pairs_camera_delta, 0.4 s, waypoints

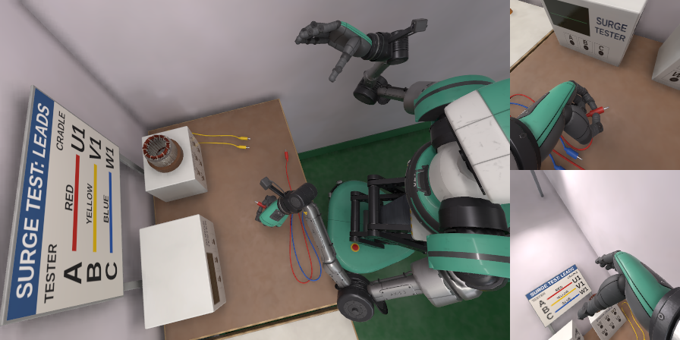R 147 -264 565, -76 64 -12, -63 -77 -12, 96, tips 15 -12 123, 21 106 124, 4 106 125, -13 107 122, -28 104 102. L 24 123 839, -21 -16 96, 48 -87 -4, 1, tips 18 -33 107, 19 -55 109, 6 -45 63, -10 -42 56, -22 -42 51. Base. Camera 1751, -9 -35 -93

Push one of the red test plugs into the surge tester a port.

R: position x=+0 y=+0 z=+0 | L: position x=-27 y=+133 z=-34 rotation rx=+5.6 ry=-6.3 rz=-24.2 grip=-1 thumb thumb_x=+1 thumb_y=-14 thumb_z=-8 index index_x=+4 index_y=+17 index_z=-12 middle middle_x=+0 middle_y=+0 middle_z=+0 ring ring_x=+0 ring_y=+0 ring_z=+0 little little_x=+0 little_y=+0 little_z=+0
